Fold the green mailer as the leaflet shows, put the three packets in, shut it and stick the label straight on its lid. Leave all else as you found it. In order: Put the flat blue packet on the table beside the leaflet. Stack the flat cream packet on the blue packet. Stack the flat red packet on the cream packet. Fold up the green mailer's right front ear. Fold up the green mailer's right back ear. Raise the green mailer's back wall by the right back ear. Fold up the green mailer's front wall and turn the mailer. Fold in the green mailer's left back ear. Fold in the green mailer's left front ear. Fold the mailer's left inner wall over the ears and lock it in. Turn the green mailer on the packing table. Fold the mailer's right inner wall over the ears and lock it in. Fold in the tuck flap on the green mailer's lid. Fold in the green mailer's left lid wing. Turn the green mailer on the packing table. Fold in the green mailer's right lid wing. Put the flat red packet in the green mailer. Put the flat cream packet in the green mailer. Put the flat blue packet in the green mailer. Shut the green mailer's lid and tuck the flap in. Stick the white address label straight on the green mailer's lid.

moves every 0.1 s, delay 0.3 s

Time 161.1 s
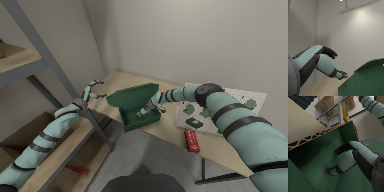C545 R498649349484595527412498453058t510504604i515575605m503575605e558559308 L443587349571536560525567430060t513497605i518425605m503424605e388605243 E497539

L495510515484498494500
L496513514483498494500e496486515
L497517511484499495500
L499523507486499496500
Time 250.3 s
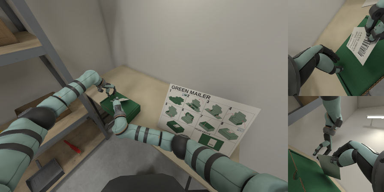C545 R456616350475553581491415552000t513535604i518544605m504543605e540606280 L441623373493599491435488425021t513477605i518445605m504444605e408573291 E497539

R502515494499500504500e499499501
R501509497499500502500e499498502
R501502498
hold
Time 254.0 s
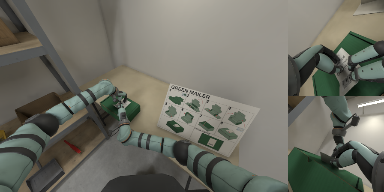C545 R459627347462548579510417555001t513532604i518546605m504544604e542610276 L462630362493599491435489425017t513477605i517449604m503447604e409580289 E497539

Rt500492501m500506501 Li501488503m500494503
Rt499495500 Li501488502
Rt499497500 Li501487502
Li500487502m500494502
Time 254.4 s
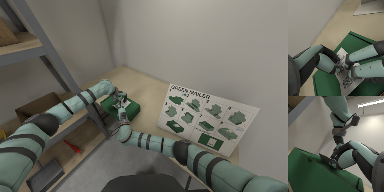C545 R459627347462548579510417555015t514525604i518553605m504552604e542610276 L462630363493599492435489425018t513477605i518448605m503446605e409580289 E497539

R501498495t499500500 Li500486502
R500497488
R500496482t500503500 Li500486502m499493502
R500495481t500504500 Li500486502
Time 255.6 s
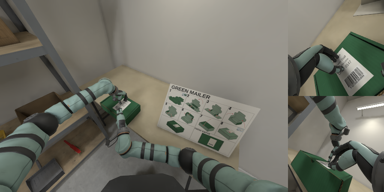C545 R462624332463550578508418556031t513518605i518562605m504562605e548615270 L462628362493599491435489425029t513477605i518433607m503439607e409579289 E497539

R517489485498500497500 L497509494503500498500i500508498
R518490488498500497500e516502497 L501510500502500498500i500504499m500501499
R519490488498500497500e516501497 L502508501
R518490486498501497500e515502494 L501503499501500499500
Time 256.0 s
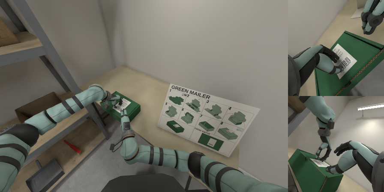C545 R470620325465554577505419559049t513509604i518570605m504570605e557618267 L455629353499600498435498424022t513478605i518442606m503444606e396581280 E497539

R514492489499501498500 L500503498
R506496495 Lt500499500
Li500499501
Lt501499500
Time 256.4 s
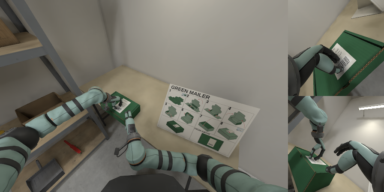C545 R477616320468558575501421562050t513508604i518570605m504570605e564619265 L455631353501600500435501424020t512478605i518445605m503445605e395583278 E497539

Lt501499499i500498501
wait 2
R500499500
Li501496500
Lt500501501i501496501
hold
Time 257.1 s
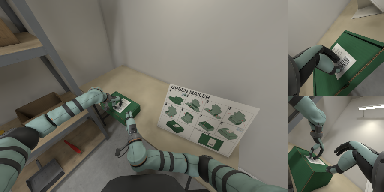C545 R478616319468558575501421562050t513508604i518570605m504570605e565620264 L455631353501600501435501424019t513476604i517446605m503444605e395584278 E497539

hold
L500504498504501497500i500496501m500500501
L499504497509501493500t499501500
L499504498507500495500
Li500501500
R501500501 L501505500i500502499
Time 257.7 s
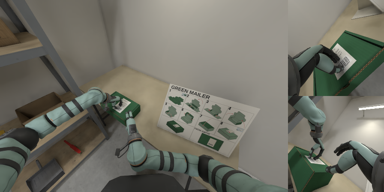C545 R477615319468558575501421562050t513508604i518570605m504570605e565620264 L455631353504600503435505424020t513477605i518444606m504444605e394584277 E497539

hold
hold
hold
L500490500t500504500i500498500m500498499
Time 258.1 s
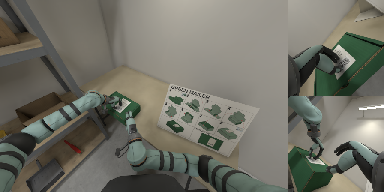C545 R478616320468558575501421562050t513508604i518570605m504570605e565620265 L455630354508599509435512425020t513476604i518443606m504444606e393586274 E497539

L500475500t500506501i500497501m500497500
L496464499t500510500i500492500m500491499
L490463497t500513500i500487500m500487500
L479472497m500488500
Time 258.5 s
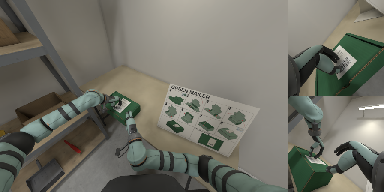C545 R478616319468558575501421562050t513508604i518570605m504570605e565620264 L455627353508599509435512425022t512478604i518443605m504444605e392585274 E497539

L467483497
L462488498
L462489498
L462489498
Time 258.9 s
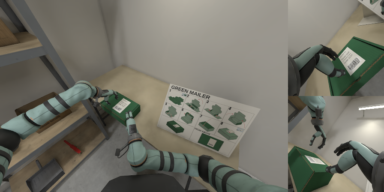C545 R478616319468558575501421562050t513508604i518570605m504570605e565620264 L447615353508599510435512425047t512490604i518431605m503431605e387578273 E497539

L465489498
L480492498
hold
L501499499
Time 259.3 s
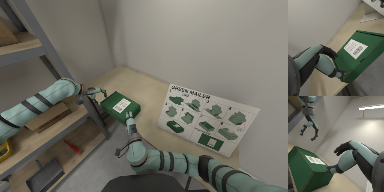C545 R478616319468558575501421562050t513508604i518570605m504570605e565620264 L430610352508599509435513425050t512492604i518430605m503429605e380572266 E497539

hold
hold
L501498499
L502498499
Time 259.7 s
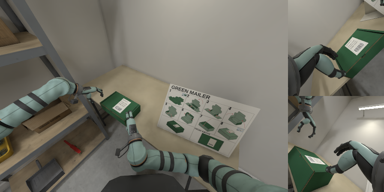C545 R478616319468558575501421562050t513508604i518570605m504570605e565620264 L427609352508599509435512425050t512492604i518430605m503429605e378571265 E497539

hold
hold
hold
hold
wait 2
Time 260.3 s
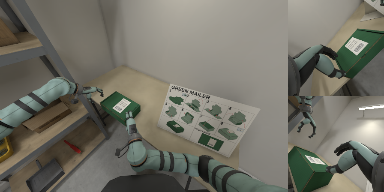C545 R478616319468558575501421562050t513508604i518570605m504570605e565620264 L427609352508599509435512425050t512492604i518430605m503429605e378571265 E497539

hold
hold
hold
hold
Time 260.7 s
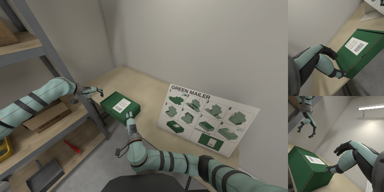C545 R478616319468558575501421562050t513508604i518570605m504570605e565620264 L427609352508599509435512425050t512492604i518430605m503429605e378571265 E497539

hold
hold
hold
hold
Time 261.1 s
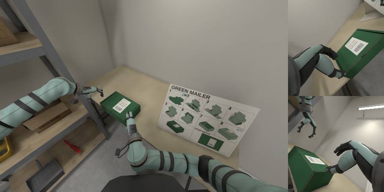C545 R478616319468558575501421562050t513508604i518570605m504570605e565620264 L427609352508599509435512425050t512492604i518430605m503429605e378571265 E497539

done
